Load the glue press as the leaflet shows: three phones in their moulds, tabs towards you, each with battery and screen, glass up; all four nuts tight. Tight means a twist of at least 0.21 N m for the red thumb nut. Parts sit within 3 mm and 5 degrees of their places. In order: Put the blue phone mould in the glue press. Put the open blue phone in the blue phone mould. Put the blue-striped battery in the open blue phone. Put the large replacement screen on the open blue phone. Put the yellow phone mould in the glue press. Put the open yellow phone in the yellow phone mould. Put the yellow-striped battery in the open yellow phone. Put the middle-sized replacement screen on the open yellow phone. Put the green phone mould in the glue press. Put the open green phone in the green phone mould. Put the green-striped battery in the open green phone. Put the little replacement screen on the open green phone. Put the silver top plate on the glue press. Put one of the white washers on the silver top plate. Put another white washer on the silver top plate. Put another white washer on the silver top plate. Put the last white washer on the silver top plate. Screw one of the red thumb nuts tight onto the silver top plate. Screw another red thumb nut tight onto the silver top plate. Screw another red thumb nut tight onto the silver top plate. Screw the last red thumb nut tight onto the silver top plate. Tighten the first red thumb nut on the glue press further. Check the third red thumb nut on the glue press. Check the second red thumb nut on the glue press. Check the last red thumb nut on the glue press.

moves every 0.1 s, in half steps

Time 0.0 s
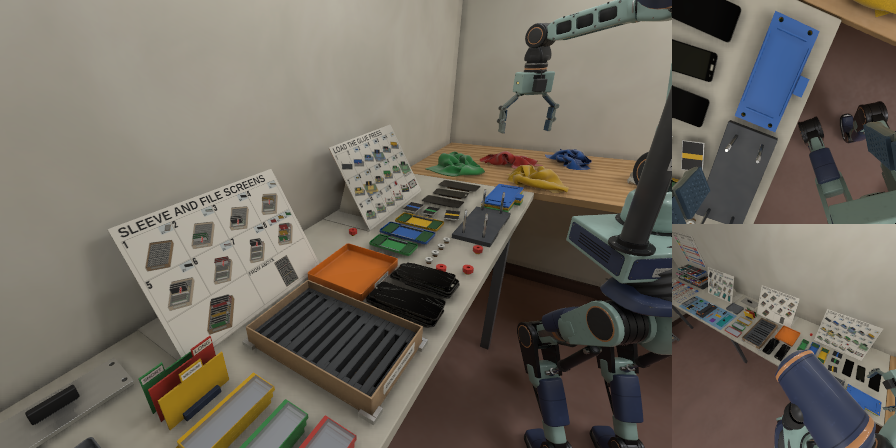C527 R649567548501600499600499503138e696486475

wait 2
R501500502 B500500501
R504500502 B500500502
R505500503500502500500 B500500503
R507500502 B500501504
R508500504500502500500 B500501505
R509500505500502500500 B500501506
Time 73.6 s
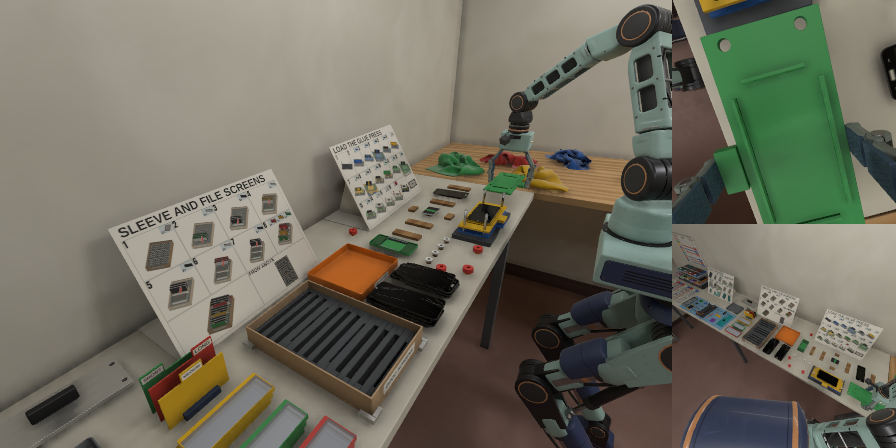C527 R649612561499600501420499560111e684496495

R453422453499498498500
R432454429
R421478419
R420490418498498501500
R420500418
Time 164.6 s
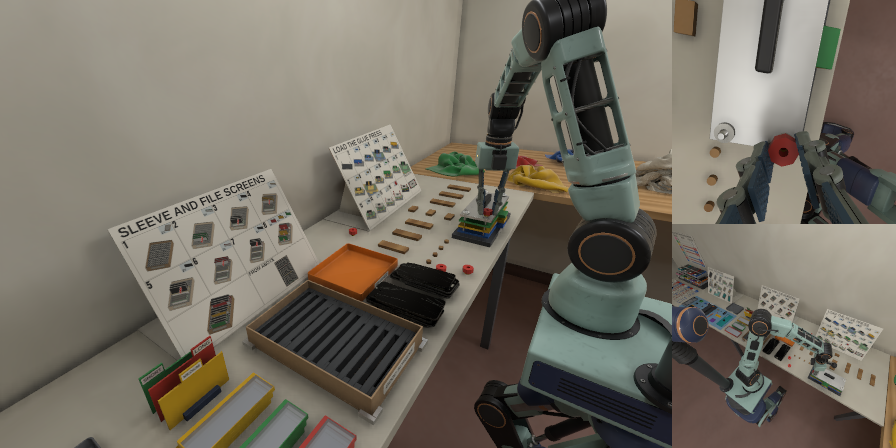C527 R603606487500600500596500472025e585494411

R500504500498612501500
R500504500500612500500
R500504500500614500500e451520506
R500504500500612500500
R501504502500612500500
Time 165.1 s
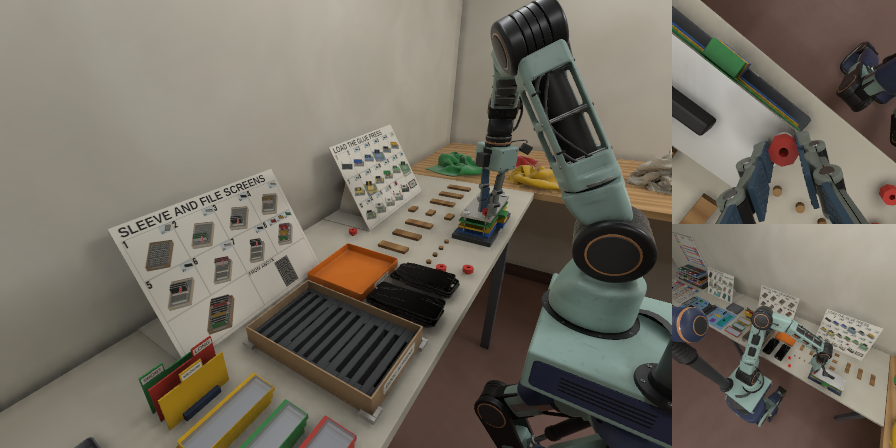C527 R602606487500600500522500402025e574499413

R501504502500612500500e445534510
R501504502500612500500
R503504500500612500500
R503504500500612500500
R503504500500604500500e448546515
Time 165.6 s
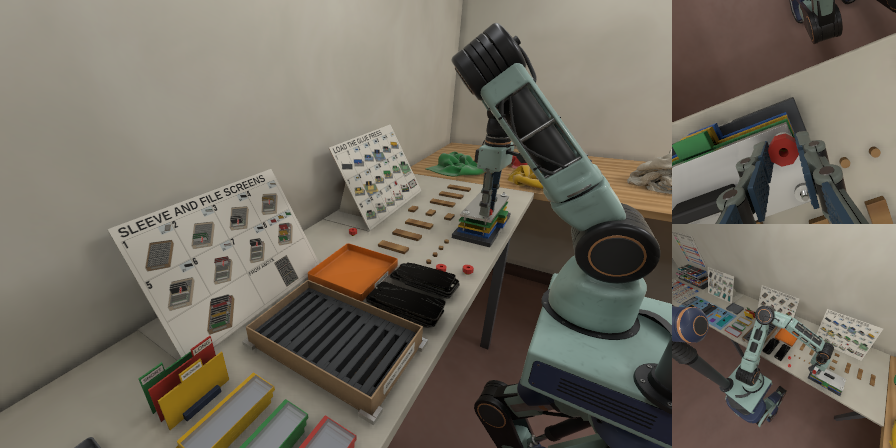C527 R602606487500600500425500433025e560508416

R502504499499564498500
R502504499499524498500
hold
hold
R502504499500500500515
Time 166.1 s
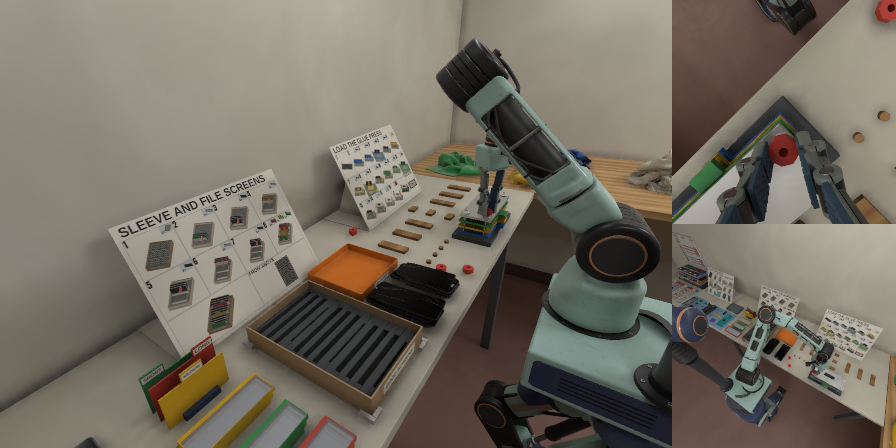C527 R602606488500600500410500457025e556512417

R502504499500500500513
hold
hold
R500498500499492498500
R500498500499454498500
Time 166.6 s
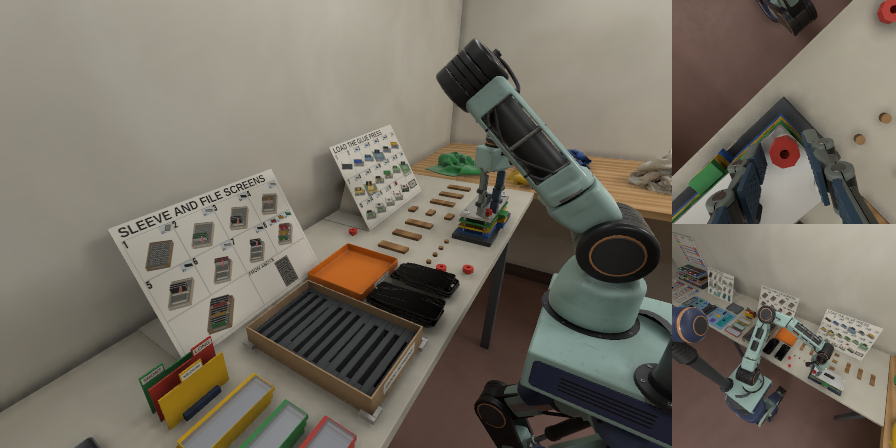C527 R603606487500600500411500455038e556512417

R500500500500412500500
R500500500500394500500
R500500500500388500500
R500498500500390500500
R501498502500390500500
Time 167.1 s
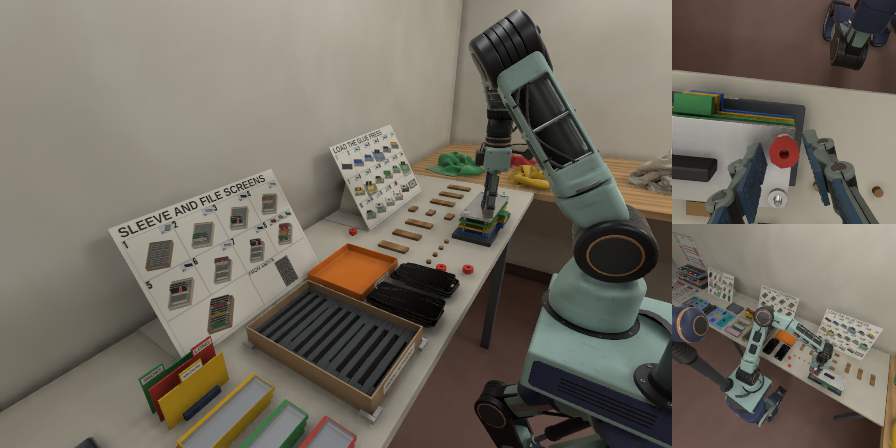C527 R603606487500600500485500401038e569502414

R500500500500388500500e547474491
R500500500500390500500
R500498500500390500500
R500498500500390500500
R500500500500390500500
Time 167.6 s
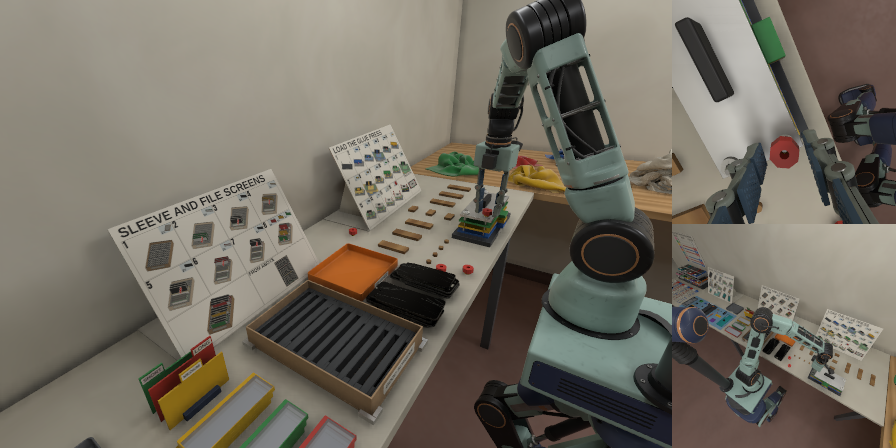C527 R603606487500600500579500439038e582496412

R500500500500388500500
R500500500500390500500e528490496
R500500500500390500500
R499500498500388500500
R500500500500388500500
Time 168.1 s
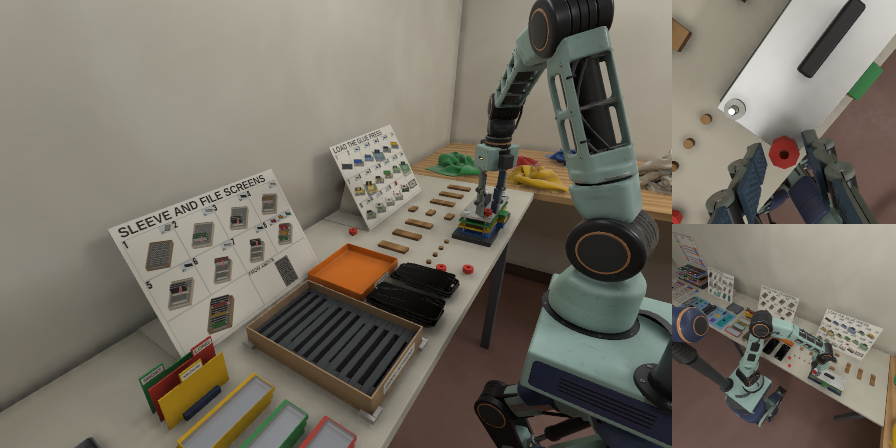C527 R603606487500600500596500529038e590493412

R502500499502390499500
R500500500502390499500
R500498500500390500500
R500500500500390500500
R500500500500390500500
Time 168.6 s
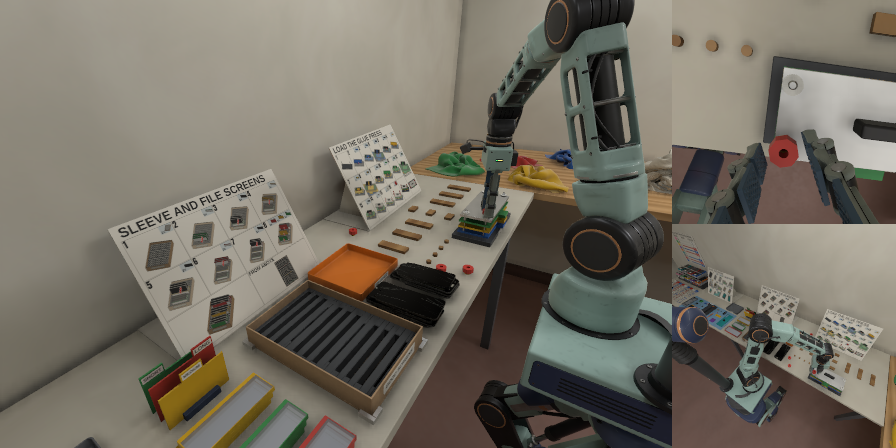C527 R603606487500600500512500599038e596492412

R500500500500390500500
R500500500502388499500e507498499
R500500500502388499500
R499500498500388500500
R502500499500398500500
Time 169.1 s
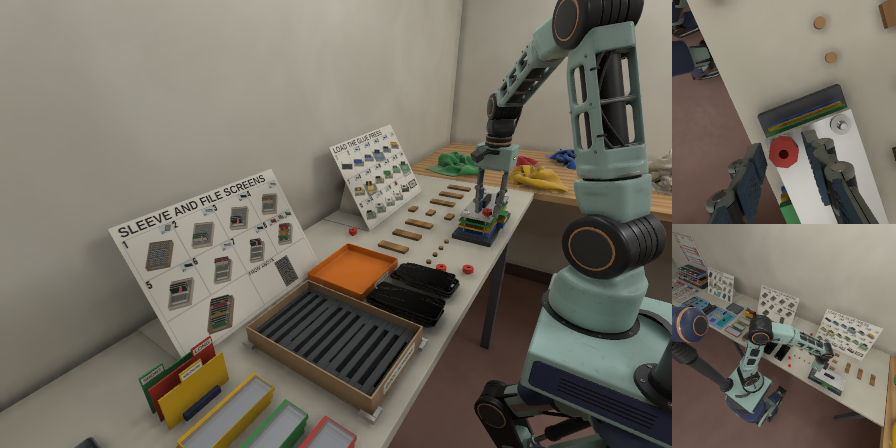C527 R603606487500600500419500559038e599491412

R500500500500436500500
R500500500500478500482
hold
hold
hold
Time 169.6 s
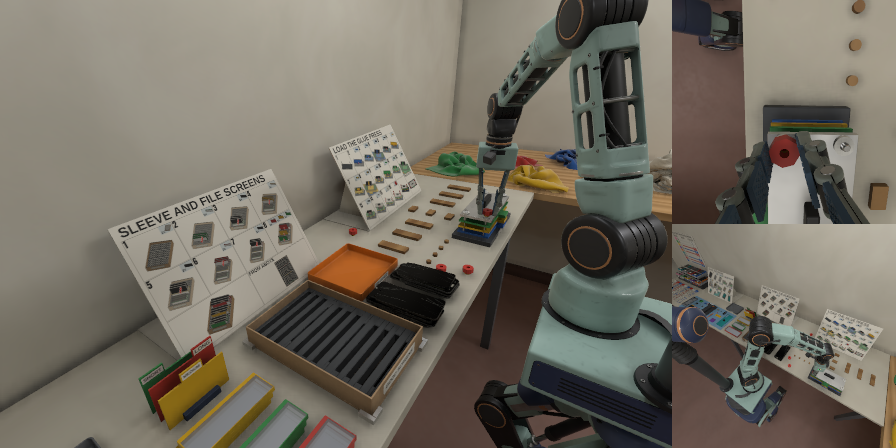C527 R603606487500600500406500533026e600491412

hold
hold
R500500500500508500493
R500500500500546500504
R500500500500588500500
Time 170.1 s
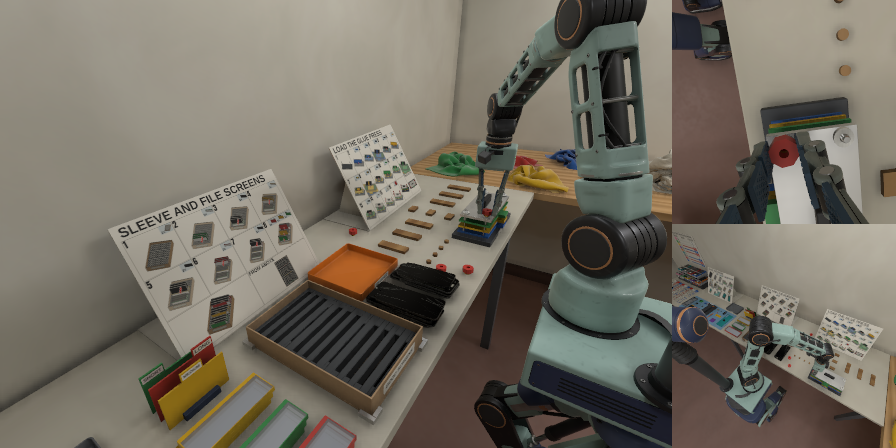C527 R603606487500600500417500555025e600491412

R500500500500608500500
R500500500500610500500
R500500500500610500500
R500500500498612501500
R500500500498610501500
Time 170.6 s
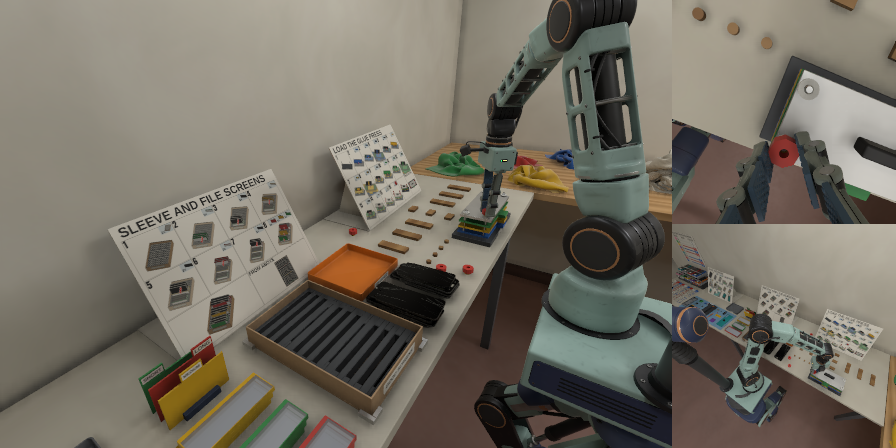C527 R603606487500600500497500600025e597492412

R500500500500610500500e479504499
R500500500500610500500
R500500500500610500500
R500500500501612502500
R500500500501612502500e474506500
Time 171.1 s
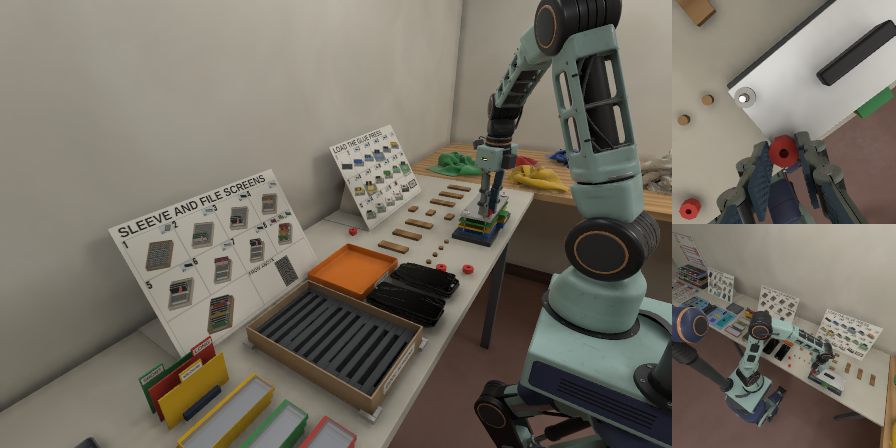C527 R603606487500600500590500543025e592493411

R500500500498610501500
R500500500498612501500
R500500500501610502500
R502500499501610502500
R502500499500610500500e462514504
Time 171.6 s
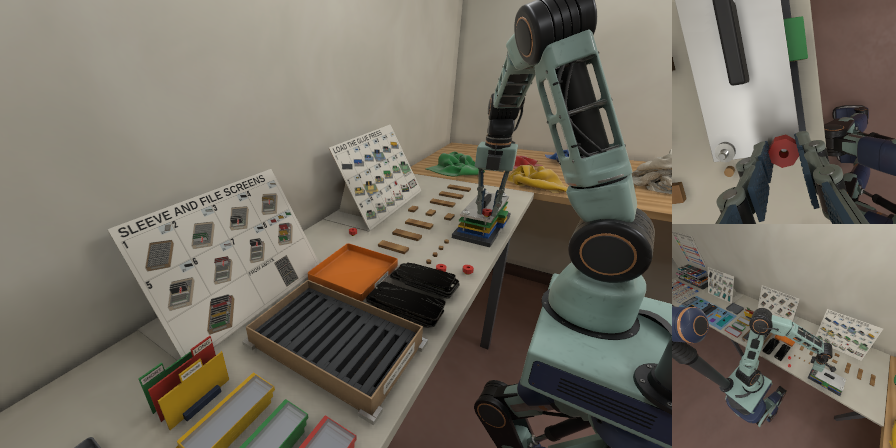C527 R603606487500600500582500442025e584495412

R502500499498612501500
R502502499500610500500
R502502499500612500500e451524506
R502502499500610500500
R502502499500610500500
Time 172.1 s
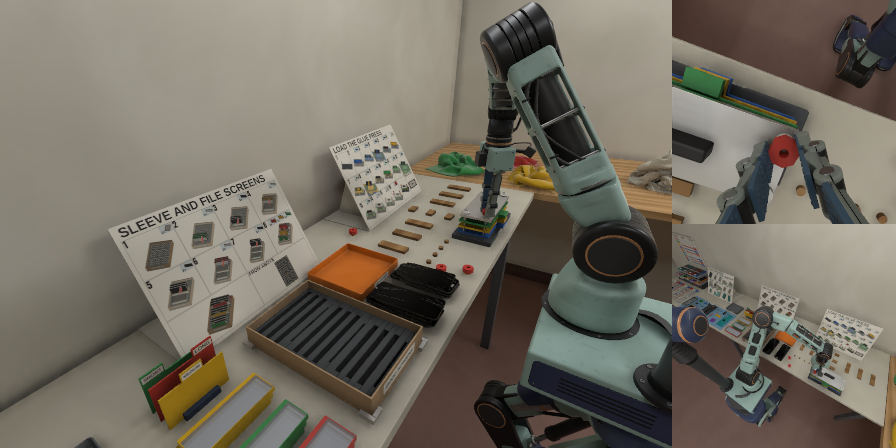C527 R603606487500600500489500401025e571500413

R502502499500610500500
R502502499500610500500e443540512
R502502499499610498500
R502502499499602498500
R502502499499562498500
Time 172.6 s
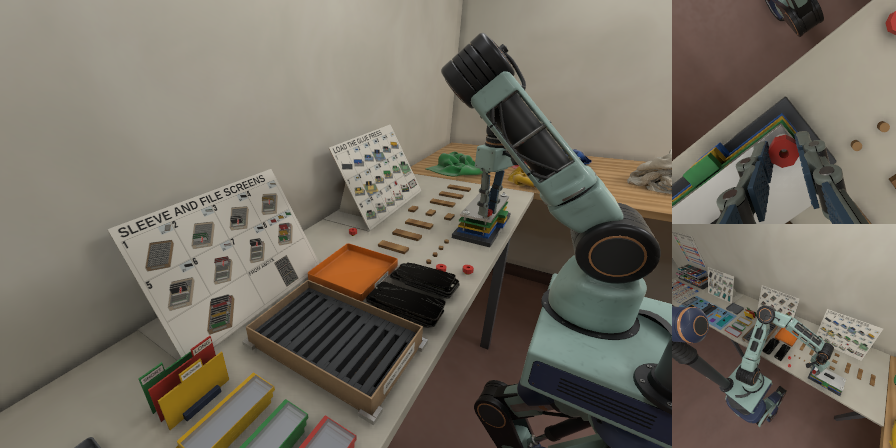C527 R603606487500600500412500453025e558510416

R502502499499522498500
R502502499500504500500
hold
R502502499500500500515
R502502499500500500513
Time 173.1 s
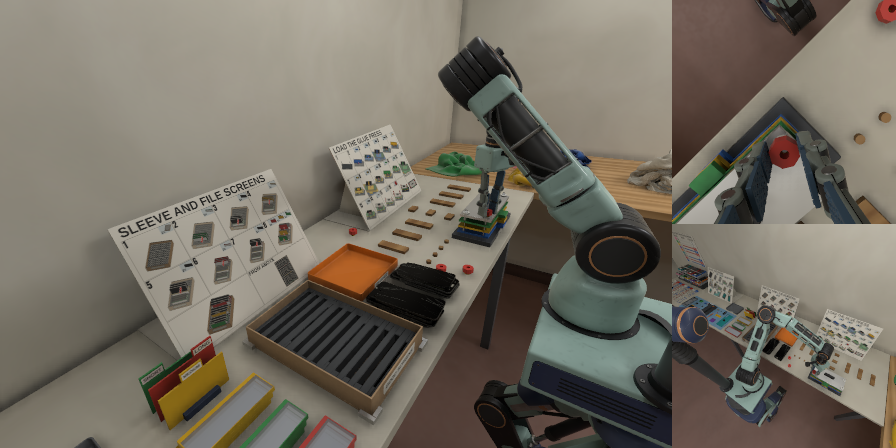C527 R603606487500600500409500458032e556512416

hold
hold
R500500500500492500500
R500500500499452498500
R500500500499410498500
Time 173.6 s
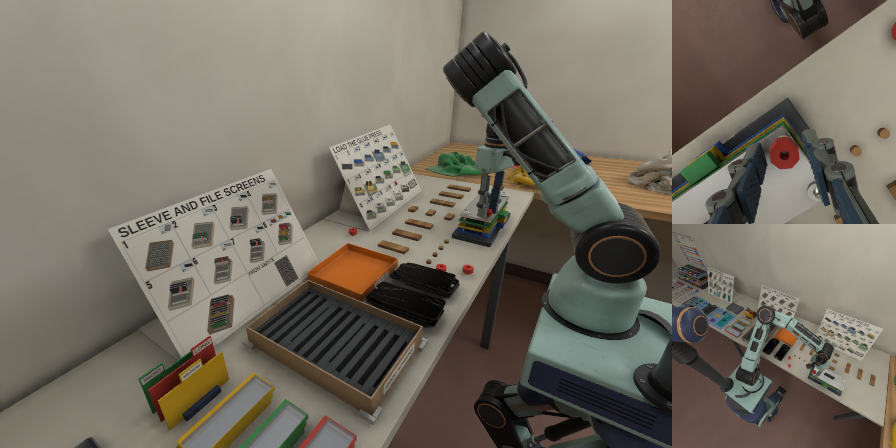C527 R603607487501600500423500436038e558510416

R500498500500392500500
R500498500500390500500e550462489
R500498500500390500500
R500500503500390500500
R500500500500388500500
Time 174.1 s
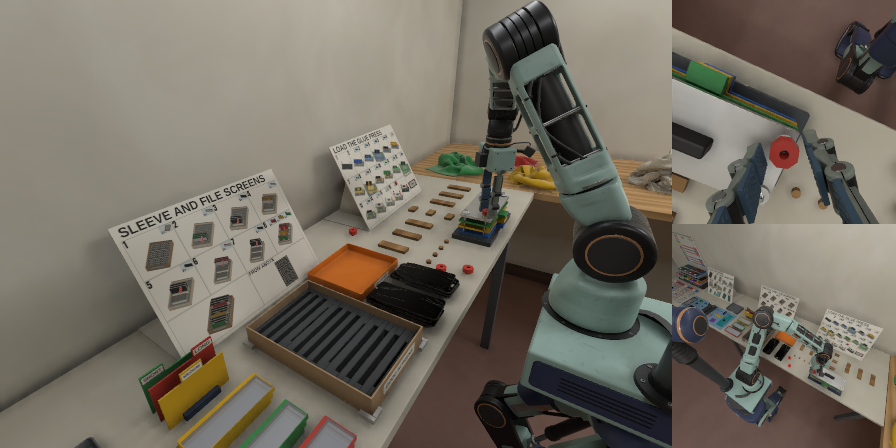C527 R603607487500600500518500402038e572500413

R500500500500390500500
R500498500500390500500e539482495
R500498500500390500500
R497500500500388500500
R500500500500392500500
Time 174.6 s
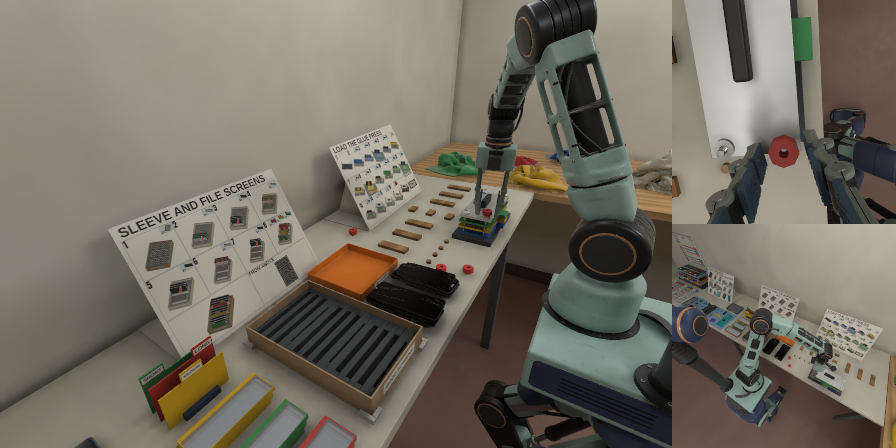C527 R603607487500600500595500467038e584495412

R500500500500390500500
R500500500500390500500
R500500500502388499500
R500498500502392499500
R500500500500390500500
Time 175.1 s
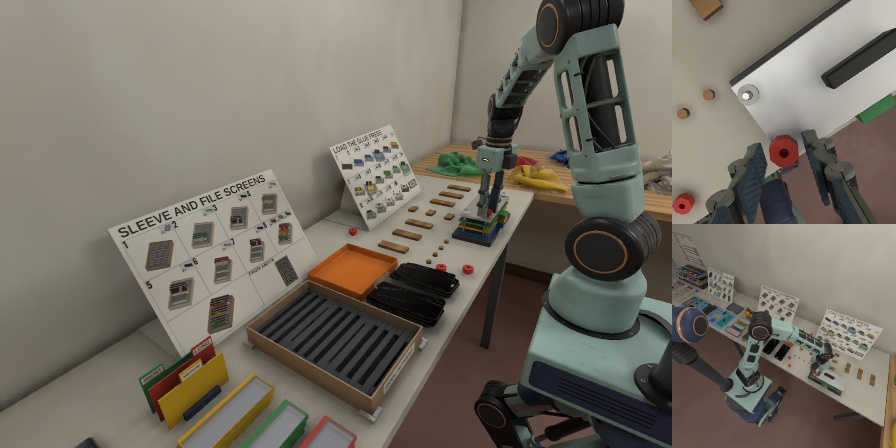C527 R603606487500600500576500565038e592492411

R500500500500390500500
R500500500500388500500e511498501
R500500500500390500500
R498500501499388498500
R500500500502390499500
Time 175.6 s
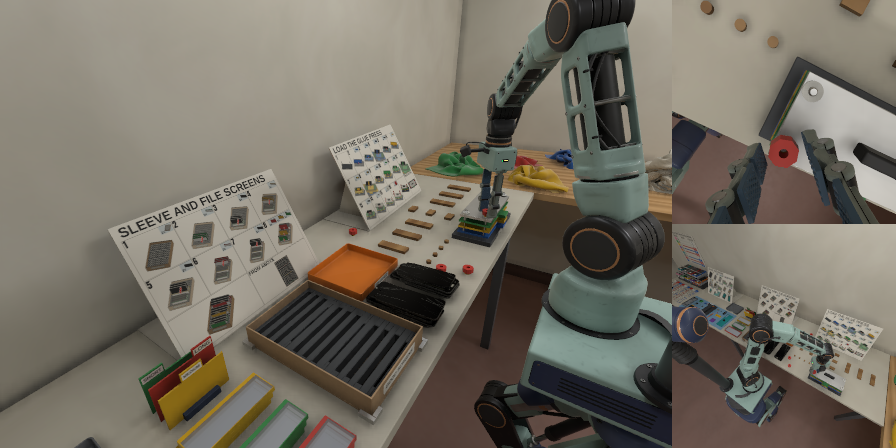C527 R603606487500600499480501598038e596492412

R500500500502392499500
R502500499500390500500
R500500500500390500500
R500500500500396500500
R500500500500434500500
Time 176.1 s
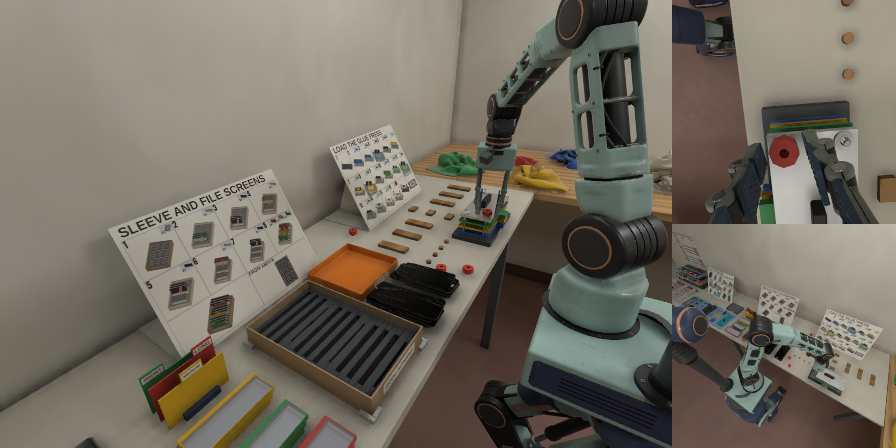C527 R603607487500600499407500537038e601491412

R500500500500478500482
hold
hold
hold
hold
hold
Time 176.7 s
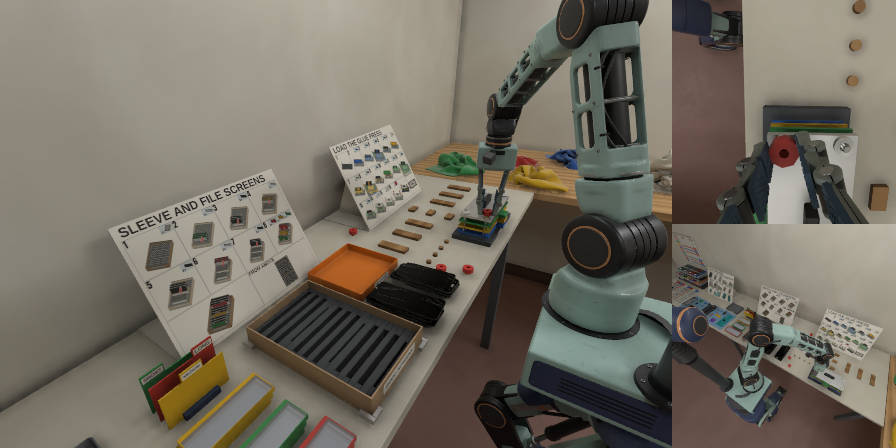C527 R603606487500600500406500533025e601491412

R500500500500508500493
R500500500500550500504
R500500500500594500500
R500500500500614500500
R500500500500616500500
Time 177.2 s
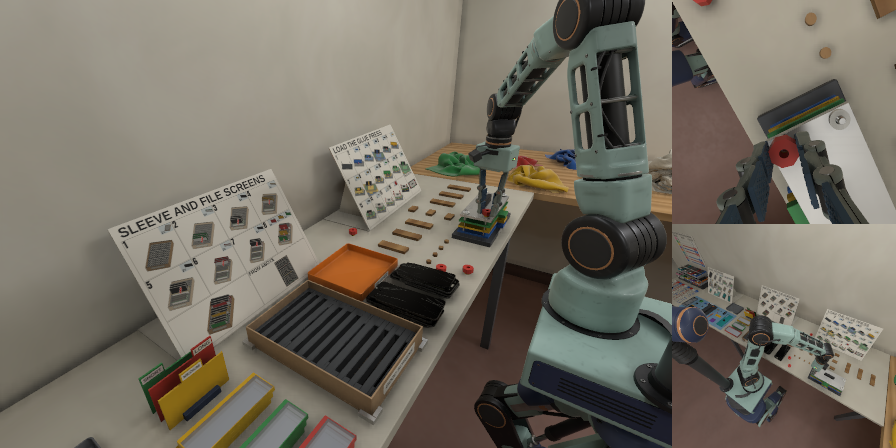C527 R603607487500600500440500580025e599491412

R500500500500616500500e479504499
R500500500500618500500
R500500500500618503500
R500500500500618503500
R500500500500616500500
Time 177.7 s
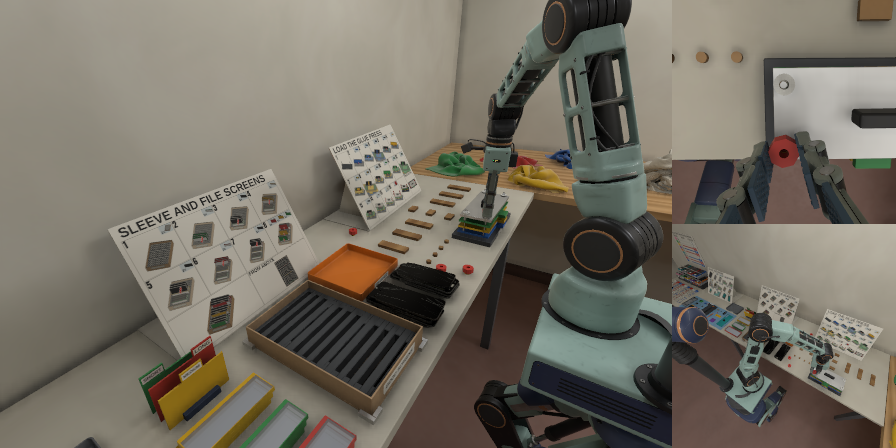C527 R603607487499600500546500589025e594492412

R500500500500616500500
R500500500498614501500e471506502
R500500500498618501500
R500500500500618500500
R500500500500618500500
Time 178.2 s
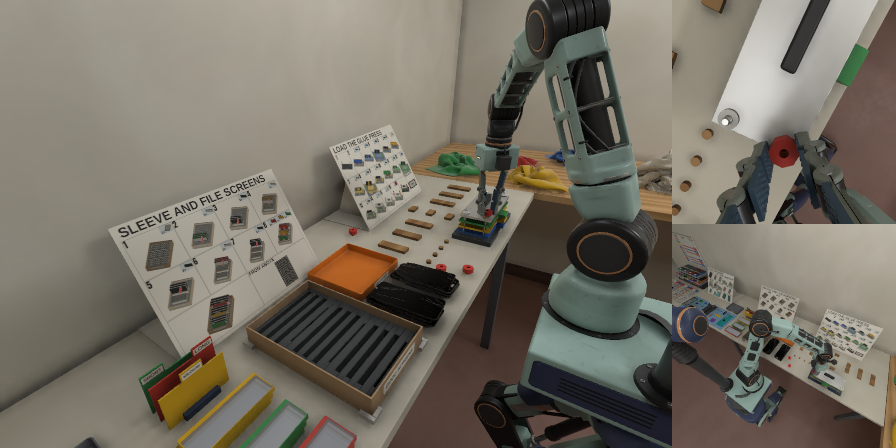C527 R603607487500600500600500498025e587494412

R500502500498616501500
R500502500500618503500e460514504
R500502500501618502500
R500502500500616500500
R500502500500616500500
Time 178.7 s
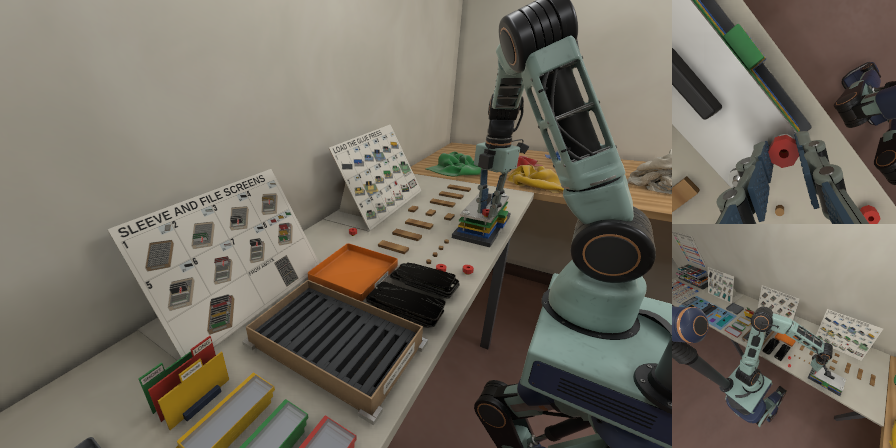C527 R603607487500600500543500410025e577498413

R500502500500618500500
R500502500500616500500e443532509
R500502500500616500500
R500502500500616500500
R500502500500606500500
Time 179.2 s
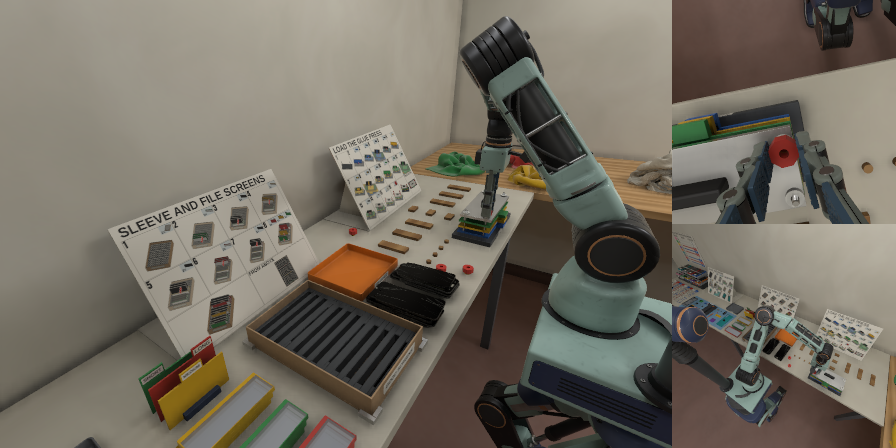C527 R603607487500600500438500422025e563506415

R500502500500566500500
R500502500500524500514
R500502500499504498513
hold
hold
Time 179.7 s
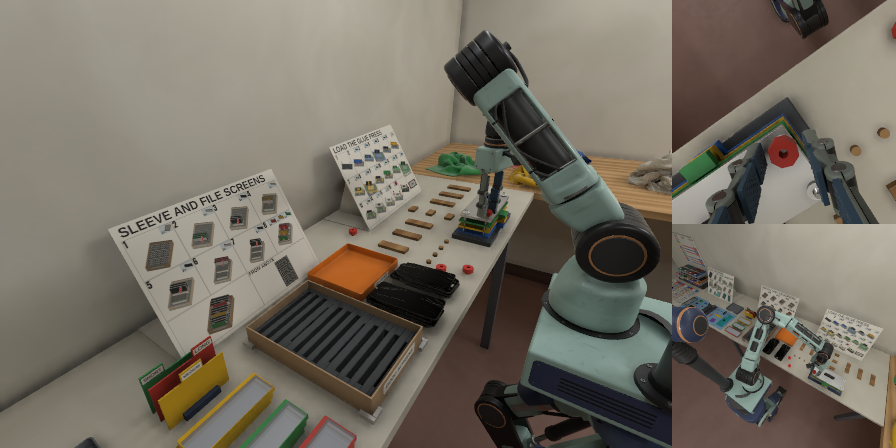C527 R602607487501600500417500444038e558509416

hold
hold
R500480500500496500500
R496460501500490500500
R478450505500466500500e513482477
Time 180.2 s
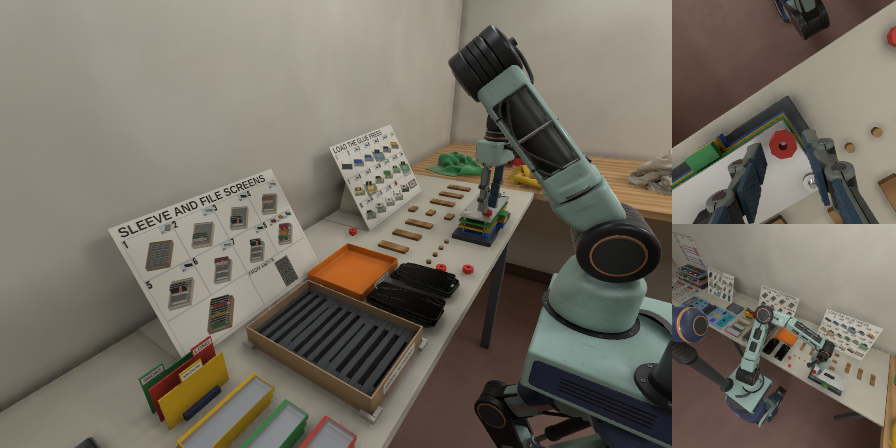C527 R602601487501600500422501438038e560508414

R459452509500440500503e517478474
R449466510500424500500e521476476
R443482512500414500500
R439494513500410500494
R439500513498410501500
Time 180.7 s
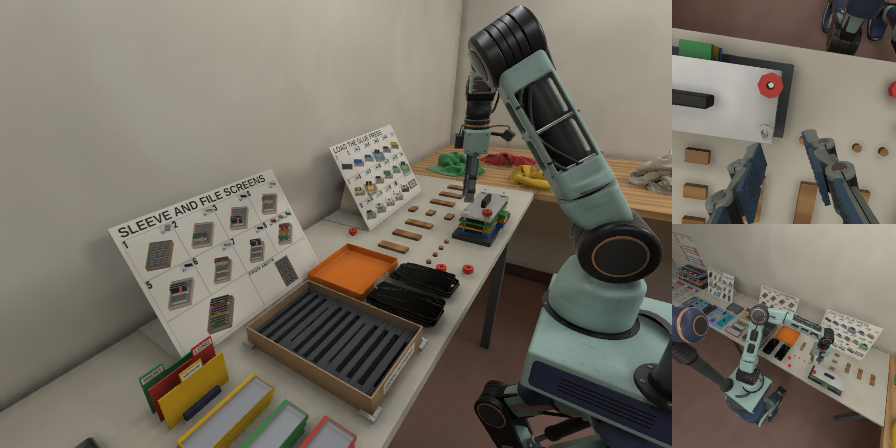C527 R587595491501600500488500401036e565502408

R440500511498410501500
R441500513500410500500
R441500513501410502500
R439500513501410502500e505498506
R441498513500410500500
